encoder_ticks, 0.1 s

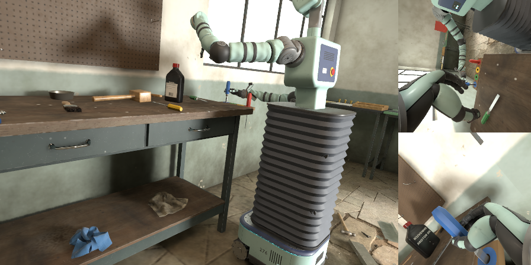R joints 33 18 -16 70 125 -42 14, 589 -59 961, -1 100 3, 100 1 0, 20, tips 13 20 104, 18 52 105, 4 52 105. L joints 48 70 -8 96 150 -110 -45, 473 303 1158, 44 -15 -88, 31 95 0, 46, tips 12 -10 104, 18 -68 105, 3 -68 105. Torso joints 285. Base. Camera -593 1410 1085, 68 -70 -23, -70 -71 9
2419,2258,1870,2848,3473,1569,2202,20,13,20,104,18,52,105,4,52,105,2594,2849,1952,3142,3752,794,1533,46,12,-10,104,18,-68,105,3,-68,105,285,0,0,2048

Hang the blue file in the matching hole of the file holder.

2416,2219,1902,2776,3501,1525,2132,5,16,40,98,17,40,100,4,45,102,2594,2849,1952,3141,3752,794,1533,46,12,-10,104,18,-69,105,3,-69,105,285,0,0,2048
